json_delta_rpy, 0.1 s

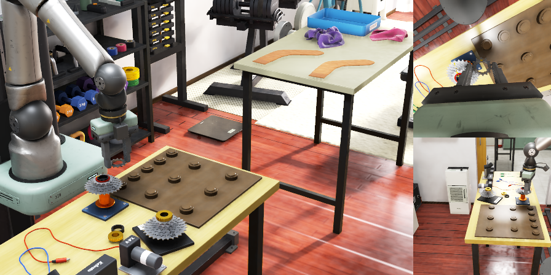R 360 3 102, 0 1 -100, 34 94 1, 45. Camera 1442 -1097 900, -53 73 -43, 81 58 -1

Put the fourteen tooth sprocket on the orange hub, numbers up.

{"arm": {"position": {"x": 2.2, "y": -13.2, "z": 1.7}, "rotation": {"roll": -0.1, "pitch": 0.0, "yaw": 4.0}, "grip": 0.32}}
